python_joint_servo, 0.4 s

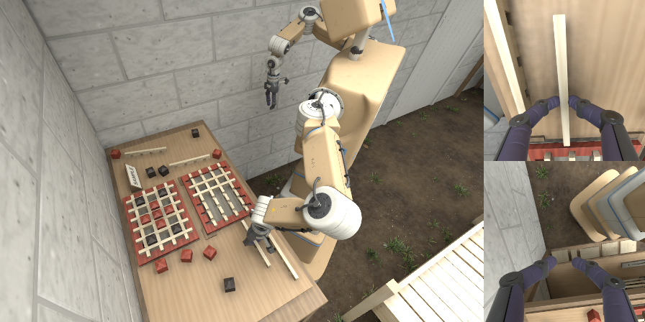R joints 104 14 -110 103 -70 9 39, 360 -136 980, 0 0 -100, -76 65 0, 20, tips 0 -19 146, 0 18 147. L joints 90 124 -138 124 -39 -19 -42, 66 488 836, 12 -6 -99, 49 87 0, 9, tips 0 13 146, 0 -13 147. Torso joints 577. Base. Camera -111 870 1718, 37 -58 -73, -84 -55 1
right.servo_j([1.812, 0.238, -1.926, 1.804, -1.230, 0.152, 0.687])
right.gripper.move(0.020)
right.move_thumb(0.000, -0.019, 0.146)
right.move_index(0.000, 0.018, 0.147)
left.servo_j([1.565, 2.159, -2.414, 2.156, -0.685, -0.336, -0.731])
left.gripper.move(0.009)
left.move_thumb(0.000, 0.013, 0.146)
left.move_index(0.000, -0.013, 0.147)
torso.move(0.577)
base.move(0.000, 0.000, 0.000)

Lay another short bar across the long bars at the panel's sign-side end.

right.gripper.move(0.021)
right.move_index(0.000, 0.019, 0.146)
left.servo_j([1.557, 2.162, -2.401, 2.163, -0.691, -0.335, -0.726])
left.gripper.move(0.000)
left.move_thumb(0.000, -0.006, 0.137)
left.move_index(0.000, 0.015, 0.132)
